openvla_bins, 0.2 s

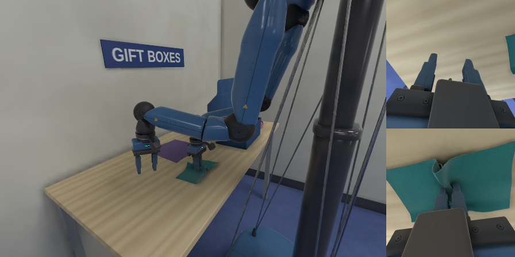R 22 188 878, 4 95 31, 53 -28 80, 10. L -180 154 694, -6 94 34, 90 -10 42, 48. Base. Camera 471, -4 -95 -31

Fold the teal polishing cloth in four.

128 116 125 128 128 128 15 128 128 128 128 128 128 131 128 128 128
